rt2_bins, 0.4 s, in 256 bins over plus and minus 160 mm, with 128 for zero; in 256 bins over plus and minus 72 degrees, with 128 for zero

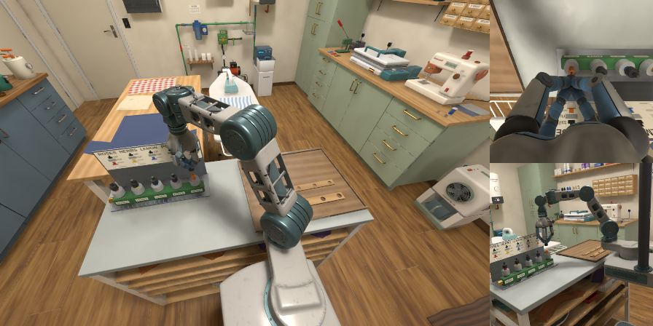R 554 247 190, 1 0 -100, 73 69 1, 6, tips 0 -13 157, 12 0 158, 0 13 157, -13 0 157. Base. Head -13 46. Camera 19 145 704, 68 -16 -72, -23 -97 0

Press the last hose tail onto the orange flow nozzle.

0 128 129 115 128 128 128 255 128 128 128 128 128 128 128 128 128 128 128 128 128 128 128 128 128
